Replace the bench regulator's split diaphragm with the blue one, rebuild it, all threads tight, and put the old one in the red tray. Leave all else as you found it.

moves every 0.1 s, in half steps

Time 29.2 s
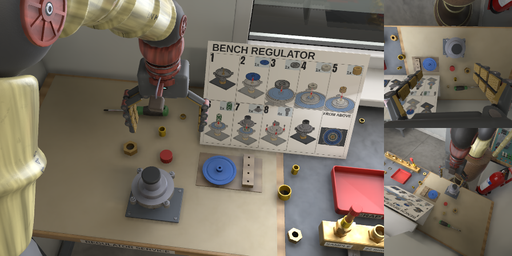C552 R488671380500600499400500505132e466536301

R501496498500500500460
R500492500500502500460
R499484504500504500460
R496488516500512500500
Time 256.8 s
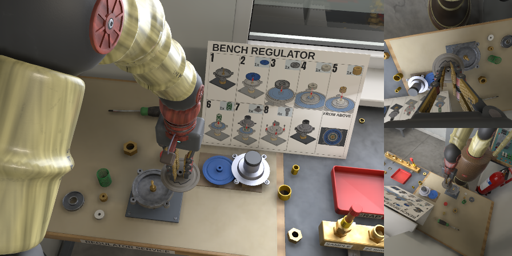C552 R497699370499600500403499523015e475546312

R613510502501520498500
R613510502501520498500
R613510502501520498500
R614510504499522496500
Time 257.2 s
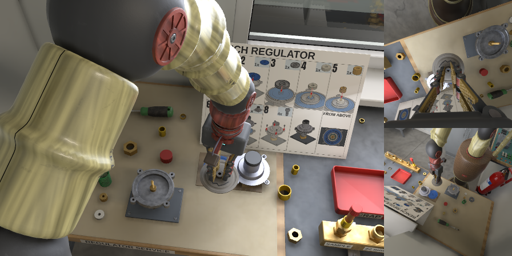C552 R520702371499600500407499537015e487550315

R612510504499522496500
R611510502499520498500
R611510502501518498500
R611508502501520498500
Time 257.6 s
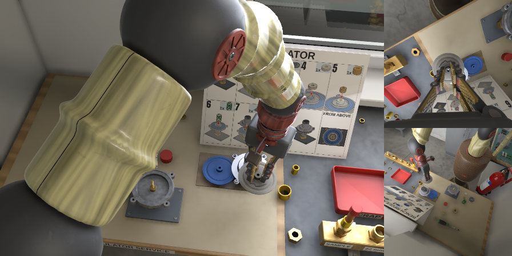C552 R544704372499600500413499550015e500557318

R609508503501520498500
R610508505499520498500
R610510505499520498500
R609510503499520498500
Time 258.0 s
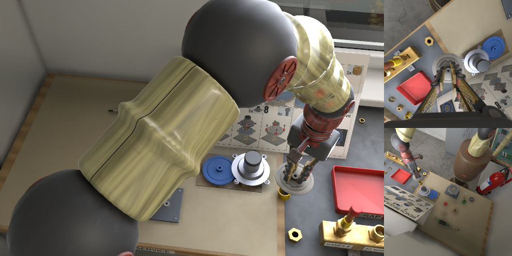C552 R567707373498600500422499562015e513565321

R609510503501520496500
R609508503501520496500
R609508503501520498500
R606508504501520498500
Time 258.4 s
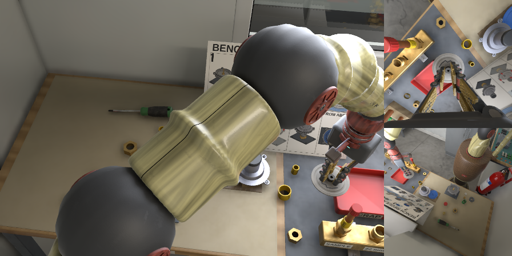C552 R590710374499600500431500573015e526576322

R601510503501518498500
R588506503501516498500
R573504501499514498500
R554506501499510498500
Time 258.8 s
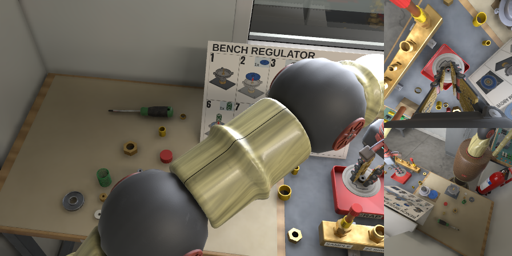C552 R609712375499600500440500580015e536587323

R540510501501508498500
R523512499
R510512499
hold
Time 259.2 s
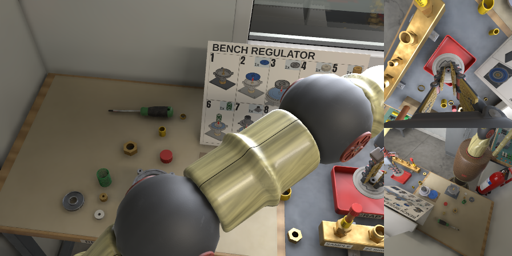C552 R615715376500600500443500582015e540593324

R498500499
hold
hold
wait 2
R496496499
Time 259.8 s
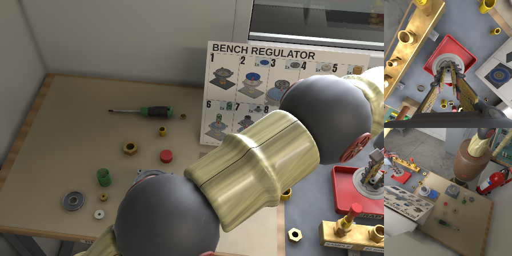C552 R615716376500600500443500582015e540593324

R493494498
hold
hold
hold
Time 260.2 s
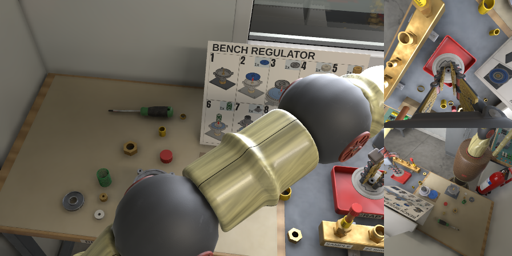C552 R615716376500600500443500582015e539593324

hold
R498510501
R497524503
R497538503
R497544503
